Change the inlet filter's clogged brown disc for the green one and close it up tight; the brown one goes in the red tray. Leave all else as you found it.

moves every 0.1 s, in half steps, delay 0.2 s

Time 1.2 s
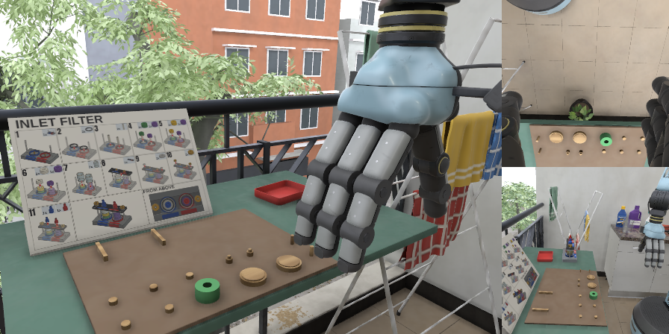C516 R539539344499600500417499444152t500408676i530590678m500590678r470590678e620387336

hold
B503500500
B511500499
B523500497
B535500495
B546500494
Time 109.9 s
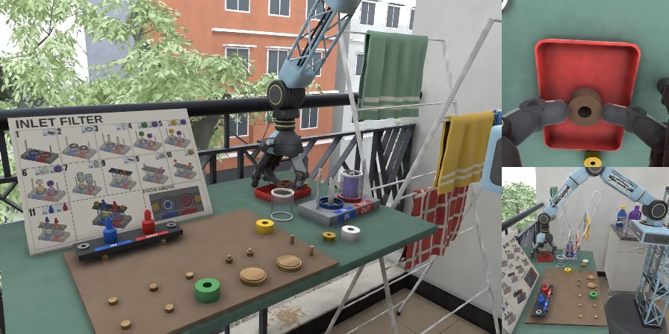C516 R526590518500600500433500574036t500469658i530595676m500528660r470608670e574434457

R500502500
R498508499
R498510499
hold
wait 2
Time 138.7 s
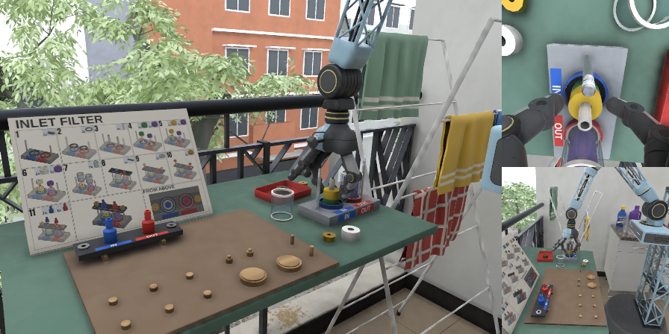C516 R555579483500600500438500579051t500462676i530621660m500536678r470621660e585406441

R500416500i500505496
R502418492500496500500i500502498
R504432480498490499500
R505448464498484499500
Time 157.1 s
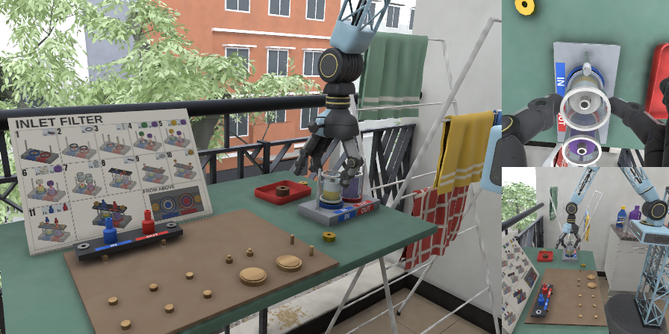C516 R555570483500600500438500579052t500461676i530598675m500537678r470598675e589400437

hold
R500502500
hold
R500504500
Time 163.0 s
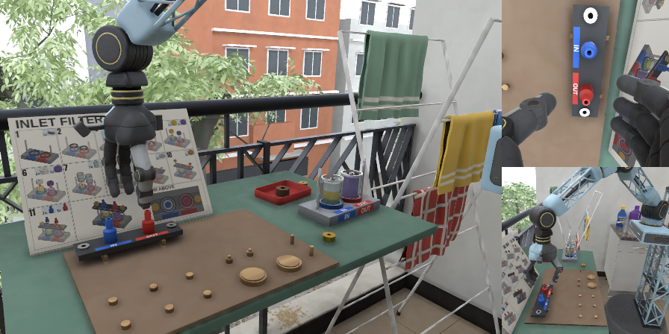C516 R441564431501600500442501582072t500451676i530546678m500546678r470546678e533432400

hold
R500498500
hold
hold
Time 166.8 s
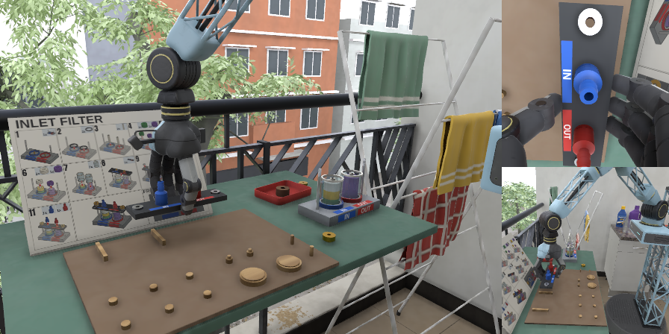C516 R462572443499600500442499581052t500462675i530537678m500537678r470537678e542423409

R598470555
R598470555
R598472557
R598472555501498498500
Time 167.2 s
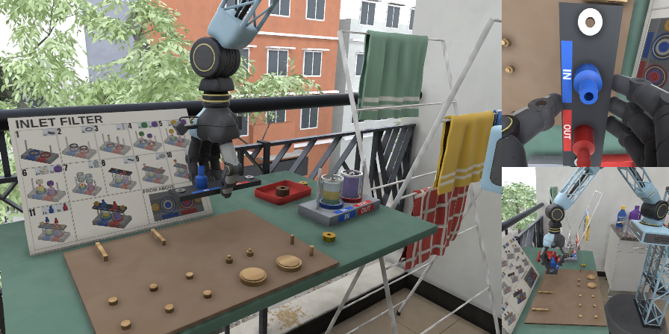C516 R482567454500600500440500580052t500462675i530537678m500537678r470537678e554413416

R598472555
R598470555500498500500
R600472557
R598472557
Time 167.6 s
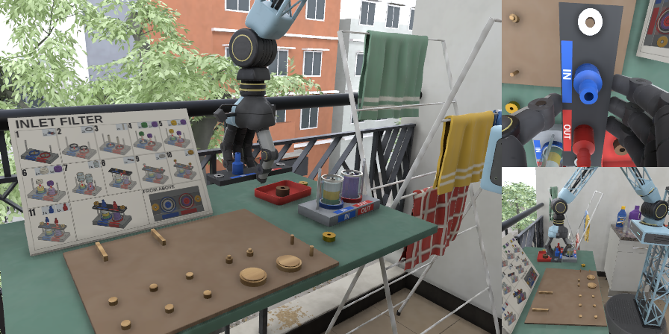C516 R505561467500600500440500580052t500462675i530537678m500537678r470537678e566404421

R598472557499498498500
R596472554
R594472555
R589478550500500500500
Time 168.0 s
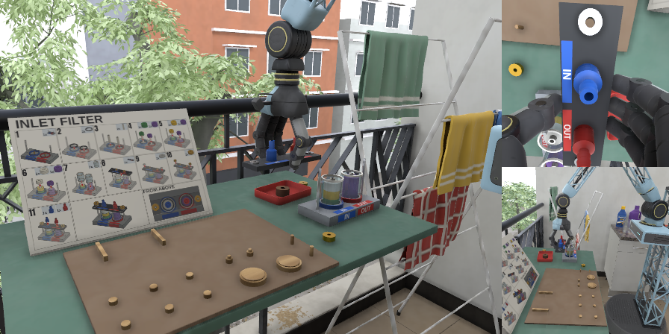C516 R524555478500600500439500579052t500462675i530537678m500537678r470537678e579398426

R575488541
R557502532
R534520519
R517526512501498498500
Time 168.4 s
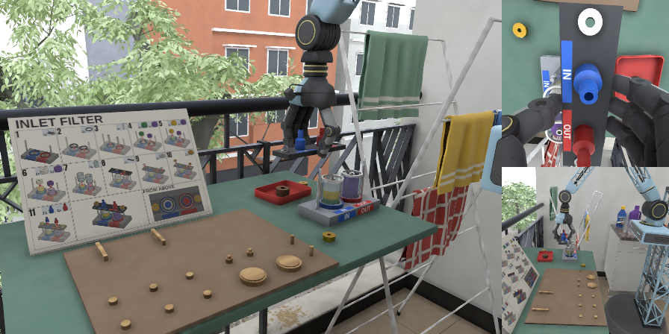C516 R542551488499600500438500579052t500462675i530537678m500537678r470537678e590394430

R507518504
hold
hold
R501498498
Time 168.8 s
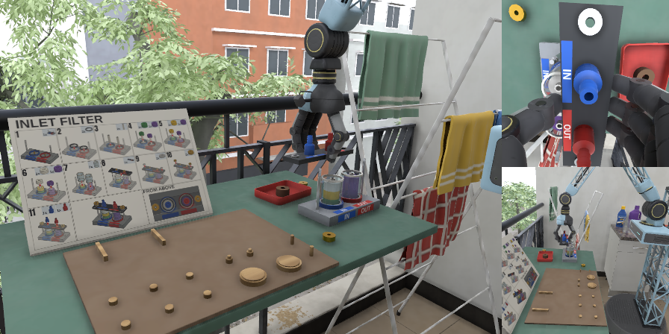C516 R547555491500600500438500578052t500462675i530537678m500537678r470537678e591396433

hold
hold
R521500498
R543504496
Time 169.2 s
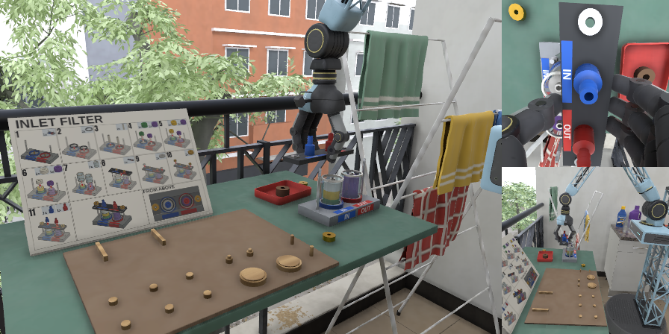C516 R547555491500600500438500578052t500462675i530537678m500537678r470537678e591396433

R564506494
R569506492
R557506492
R537508494
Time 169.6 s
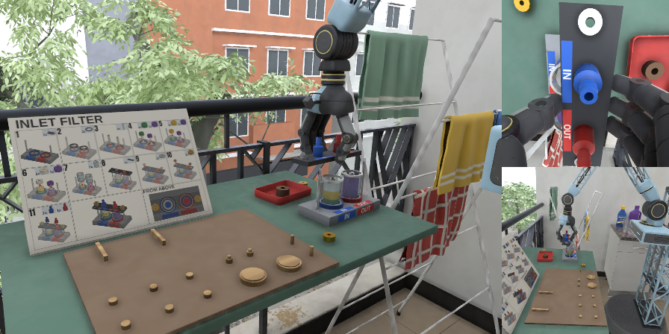C516 R554556490500600500438500578052t500462675i530537678m500537678r470537678e595395433

hold
R504502499
hold
hold
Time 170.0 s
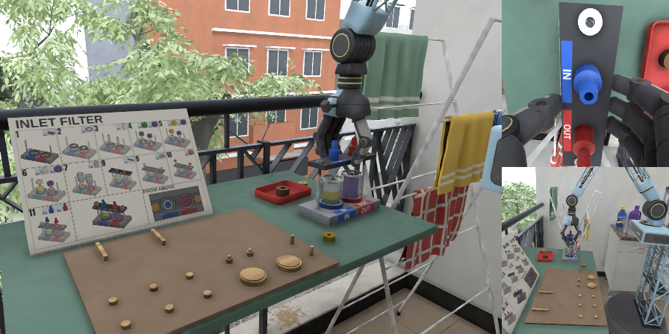C516 R563558489500600500438500578052t500462675i530537678m500537678r470537678e598393434

hold
R500502500
R502506501
R502510501
R502510501
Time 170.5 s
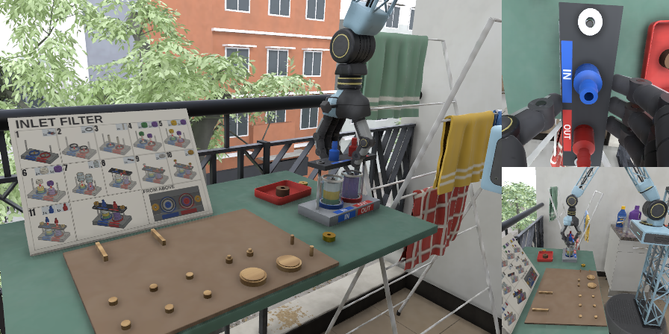C516 R563558489500600500438500578052t500462675i530537678m500537678r470537678e598393434

R500510500
R500510500
R500512500
R501512498
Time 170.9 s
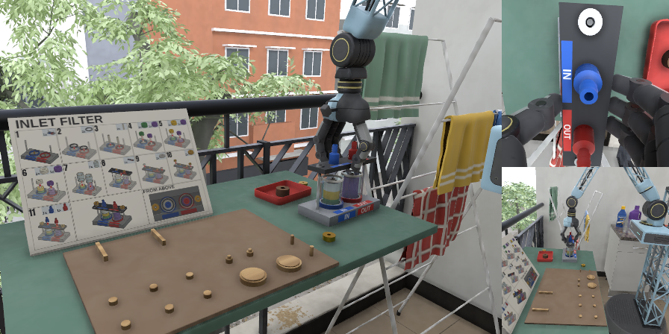C516 R563561489500600500438500578052t500462675i530537678m500537678r470537678e597395436

R500510500
R500506500m500483496
R500504500
R500504500
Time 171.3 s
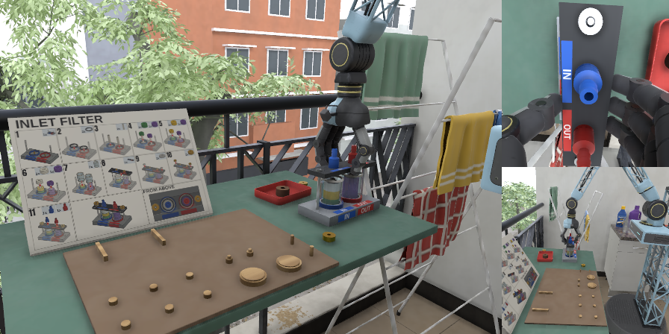C516 R563563489500600500438500578052t500462675i530537678m500537678r470537678e596396437

R500504500
R500506500
R501510498
R501512498
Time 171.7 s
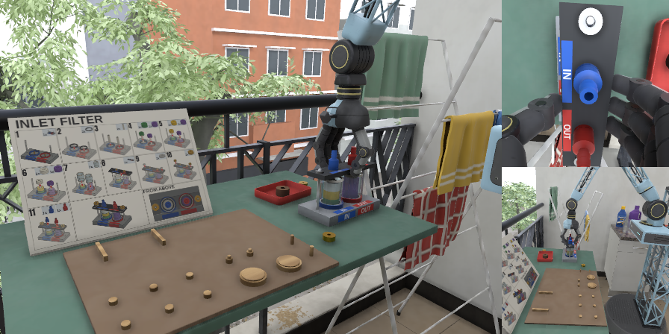C516 R563564489500600500438500578052t500462675i530537678m500537678r470537678e596397438

R500512500
R500508500
hold
R500498500
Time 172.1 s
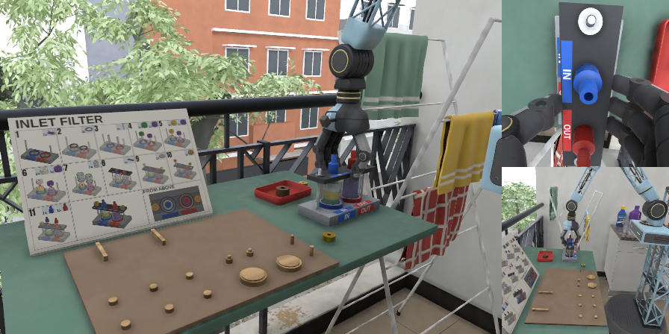C516 R563567489500600500438500578052t500462675i530537678m500537678r470537678e595398439

hold
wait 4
R500500500t500522495i500492499m500486498r500492499
Rt500505503i500510504m500501503r500511504
Rt500480508i500540504m500526506r500548501
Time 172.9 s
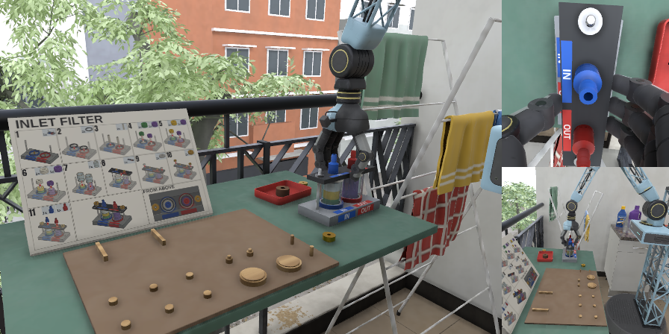C516 R563567489500600500438500578052t500462675i530537678m500537678r470537678e595398439

Rt500455503i500573488m500541502r500569491
Rt500449498i500573477m500544498r500572477
Rt500461494i500549477r500541482
Rm500518496r500519488
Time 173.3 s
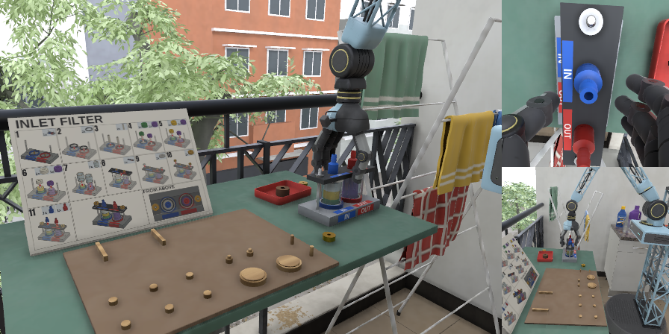C516 R563567489500600500438500578088t500447682i530573682m500558684r470576681e595398439

Rt500494498i500509493r500509493
Rt500495498i500504496r500507494
R502490501t500500498i500503497m500497499r500506495
R502472501t500504499m500493500
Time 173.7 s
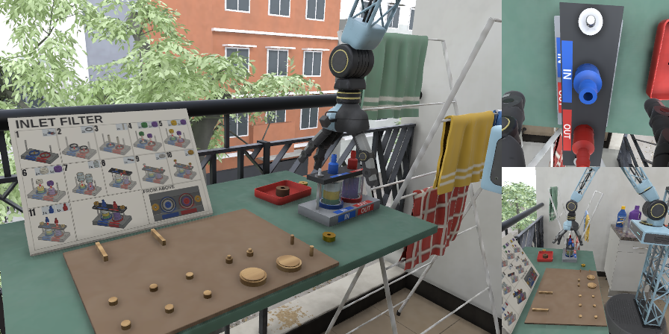C516 R563567489500600500438500578152t500410677i530621660m500588679r470618662e595398439

R500446500t500508499m500490499
R501424498t500510500m500490500
R501414498t500510500m500490500
R501418498t500509500m500490500
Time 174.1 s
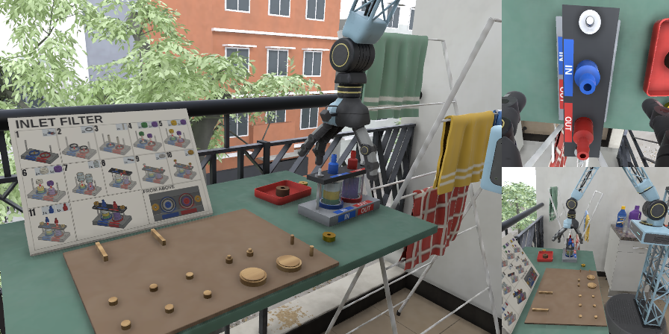C516 R563562489500600500438500578146t500414676i530624657m500583679r470625657e597395436

R497434491t500507500m500489500
R490454478t500506500m500489500
R485474458t500506499m500489500
R478496441t500507499m500489500
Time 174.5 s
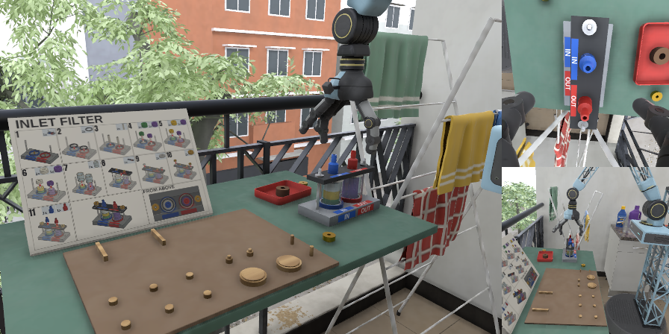C516 R563547489500600501438499578125t500424677i530624657m500572678r470625657e603387427

R474512427t500508499m500488500
R468520417t500508500m500488500
R468522417t500509500m500488500
R474522425t500509500m500489500
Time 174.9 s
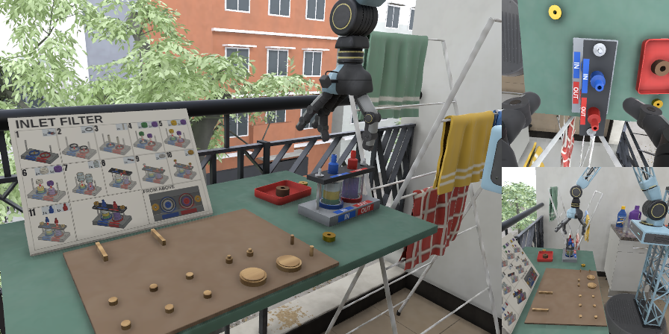C516 R559544478500600500438500578102t500432676i530624657m500557678r470625657e602384420

R476528434t500509500m500488500
R478542435t500510500m500488500
R477554432499502502500t500510500m500488500
R475560432t500509500m500495500
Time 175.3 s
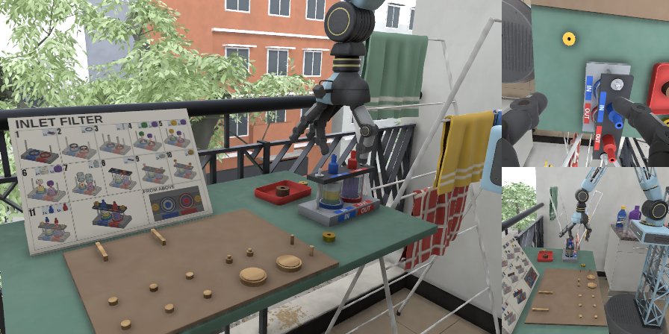C516 R553548463500600501438500578079t500441676i530624657m500543678r470625657e597383415

R477558439t500510500m500495500
R483556451t500511500
R489558467t500512500
R496568484t500512500
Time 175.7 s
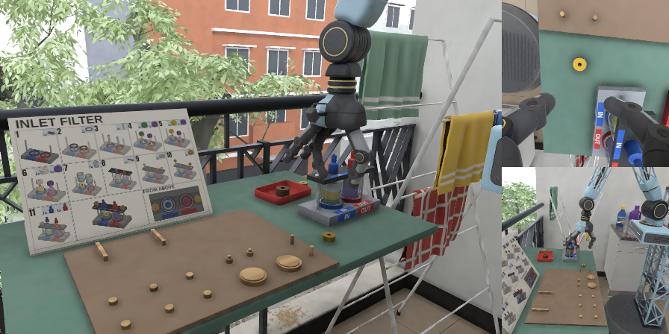C516 R548560449500600500439500579059t500451676i530624657m500534678r470625657e587387415

R499578496t500505499i500499502m500491498r500498502
R500580500t500501500i500501500m500500499r500500501
R500568500500500500500t500502500m500501500
R500550500t500503500
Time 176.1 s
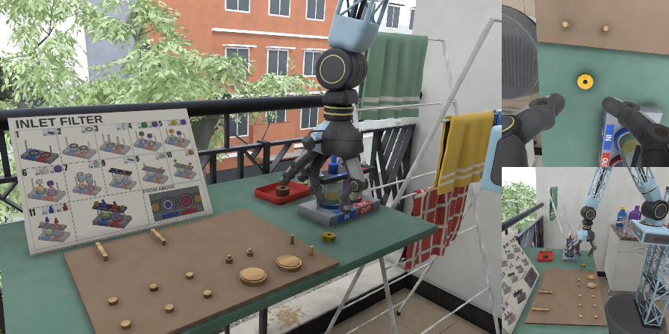C516 R547573445500600500438500579044t500463676i530624657m500530678r470625657e577395420

R500532500
Rr500501499
Rm500501500
hold
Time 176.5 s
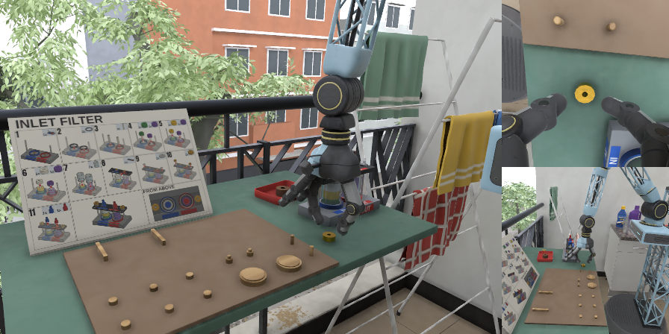C516 R547585445500600500438500579042t500465676i530624658m500531678r470623658e570404425

hold
R500514500r500502498
R502528501
R502532501
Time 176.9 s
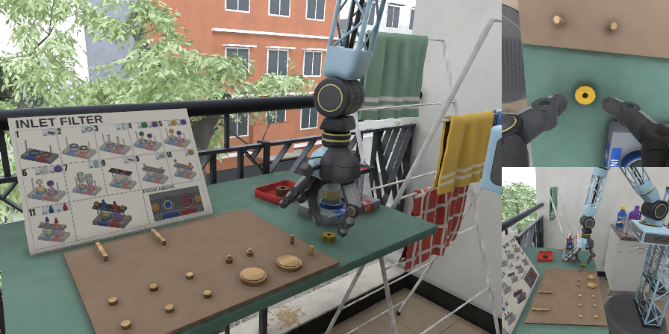C516 R547585445500600500438500579043t500466676i530623658m500531678r470623658e570404426

R500526500
R501514498
hold
hold
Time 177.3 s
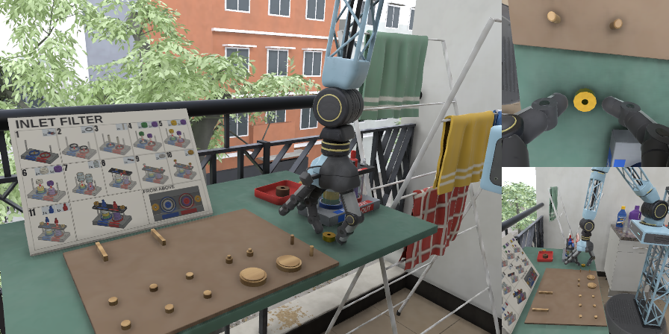C516 R547590445500600500438500579043t500466676i530623658m500531678r470623659e567408428

Rt500502500m500499500r500502498
Rt500505500m500495500
Rt500508500m500492500
Rt500510500m500490500
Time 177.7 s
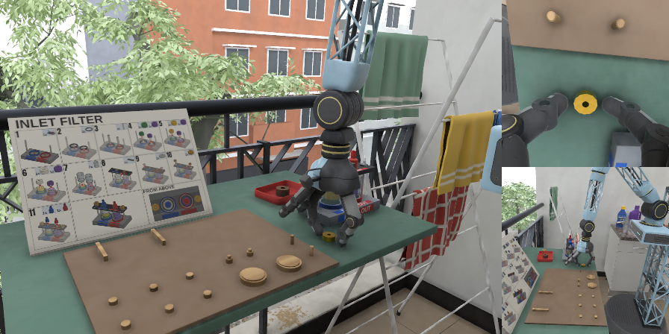C516 R547591445500600500438500579042t500466676i530623658m500531678r470622659e567409428

Rt500504499i500500499m500494499r500502498
Rt500509497i500497503m500488496r500498502
Rt500512496i500493506m500483494r500494505
Ri500492506r500492507
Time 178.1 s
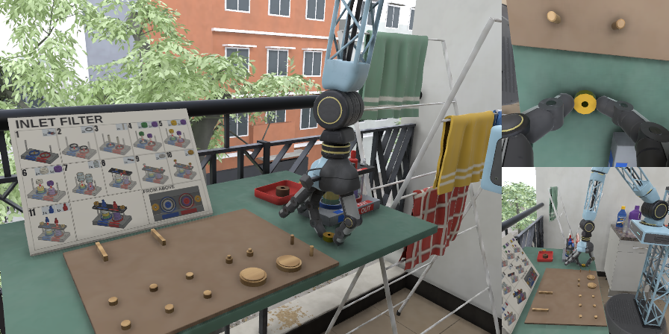C516 R547591445500600500438500579026t500474676i530622660m500523678r470622660e567409428

R500494500i500491507m500485495r500491506
R500474500i500493505r500493505
R500446500i500493505r500493504
R500414500i500496503r500492505
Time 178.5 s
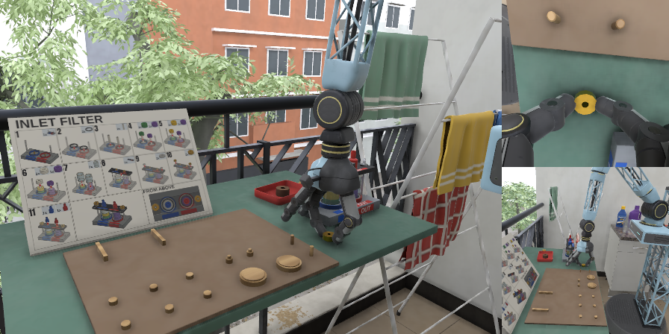C516 R547591445500600500438500579023t500476675i530613667m500522677r470611668e567409428

R500394500i500496502
R500390500i500499501r500493504
R501398502
R500418515
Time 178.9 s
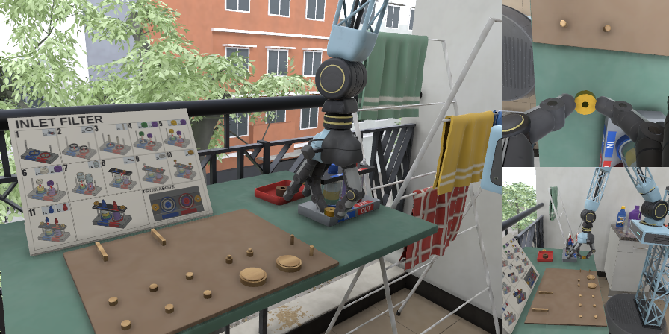C516 R547573445500600501438499579022t500476675i530606671m500522677r470604672e576397421

R498436529r500497501
R495452559
R494458584r500497501
R493462598r500496501
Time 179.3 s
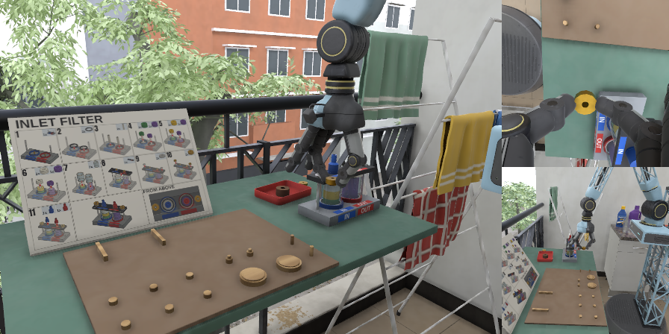C516 R547557448500600500438499579022t500476675i530606672m500522677r470599675e587386413

R494468596
R494484582
R495502565
R496520541
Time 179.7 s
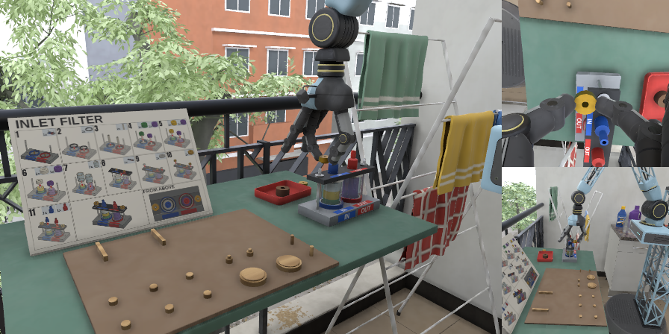C516 R545550467500600500438500579022t500476675i530606672m500522677r470594676e592386418

R497528522
R500522508
hold
hold
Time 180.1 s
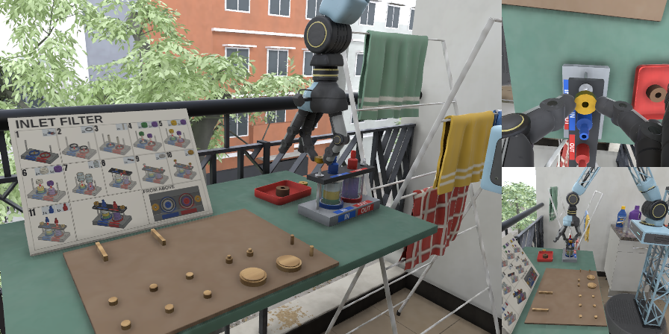C516 R545554475500600500438500579022t500476675i530606672m500522677r470594676e590391424

hold
hold
R500502500
R501506498
R501510498
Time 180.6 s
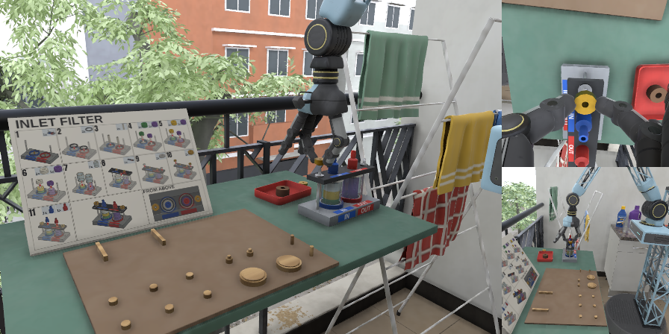C516 R545555475500600500438500579022t500476675i530606672m500522677r470594676e590391425

R501510498
R502508501
R502506501
R500506500
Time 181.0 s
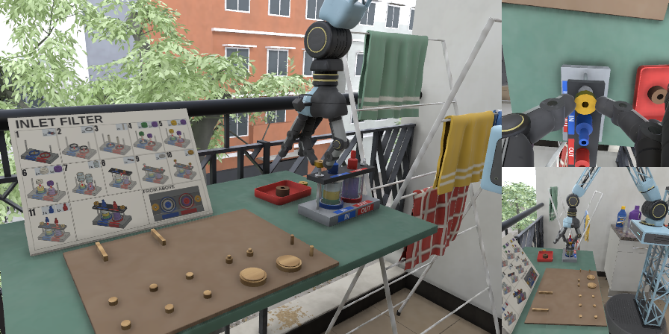C516 R545556475500600500438500579022t500476675i530606672m500522677r470594676e589392425

R500506500
R500510500
R500512500
R500512500
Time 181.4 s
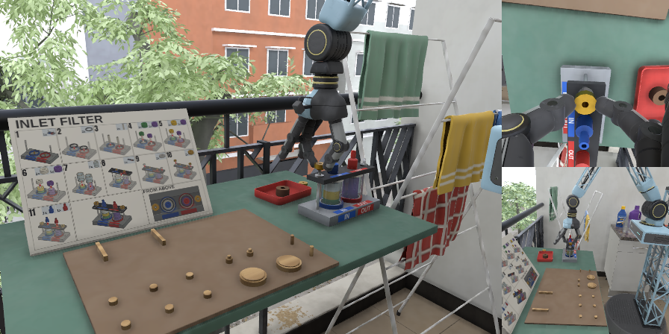C516 R545558475500600500438500579022t500476675i530606672m500522677r470594676e589393426

R500506500
hold
hold
hold
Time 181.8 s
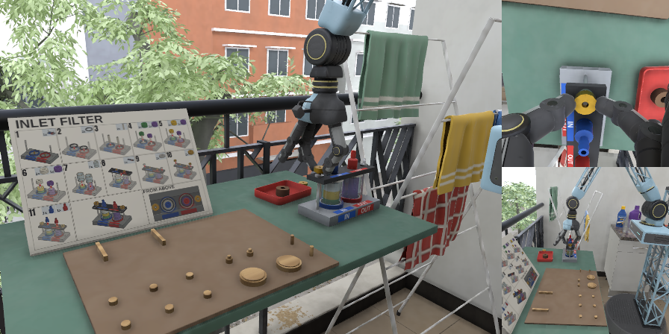C516 R545560475500600500438500579023t500476675i530606672m500522677r470594676e588394427

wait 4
Rt500507498m500488496
Rt500502499i500501500m500496499
Rt500499500m500501500
hold
Rt500499500i500500501m500501500
Rt500499500i500498502
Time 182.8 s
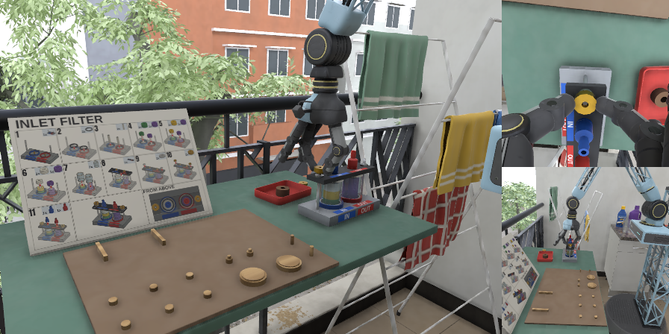C516 R545560475500600500438500579025t500475675i530606672m500522677r470594676e588394427

Rt500497500i500501500m500503500r500502499
hold
Rt500498500
Ri500508494r500513493
